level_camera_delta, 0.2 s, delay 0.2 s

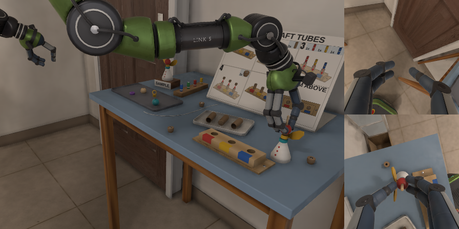R 281 294 638, 13 97 -23, -86 0 -51, 16, tips 0 -17 145, 12 16 146, -12 15 146. L -516 276 1207, 20 81 54, 97 -25 2, 30, tips 0 24 146, 12 -23 146, -12 -23 147. Base. Camera 1185, 1 39 92, 100 -2 0

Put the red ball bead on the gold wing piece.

R500502501500500500485t500503499i500496498m500498499 L500500500500500500501t500500500i500500500m500500499 B500500500
